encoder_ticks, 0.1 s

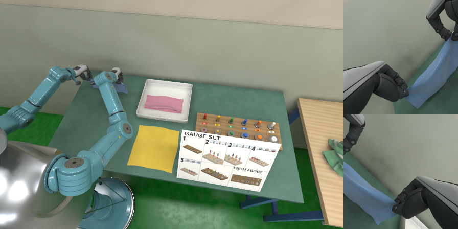R joints 56 7 -35 75 5 -72 33, 675 -119 983, 22 -4 -98, 98 0 22, 0, tips 16 32 124, 21 46 124, 5 46 125. L joints 55 6 -35 74 12 -66 27, 673 82 978, 22 -6 -97, -97 13 -23, 0, tips 15 -36 125, 22 -50 125, 5 -49 124. Torso joints 339. Base. Camera -23 -577 1834, 51 10 -86, 17 -99 -2
2683,2131,1648,2901,2104,1227,2418,0,16,32,124,21,46,124,5,46,125,2679,2122,1646,2888,2184,1293,2357,0,15,-36,125,22,-50,125,5,-49,124,339,0,0,2048

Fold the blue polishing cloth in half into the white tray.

2673,2156,1652,2924,2097,1245,2410,0,16,42,122,20,40,122,4,43,123,2673,2109,1634,2898,2160,1309,2378,0,16,-47,121,21,-43,122,5,-49,124,339,0,0,2048
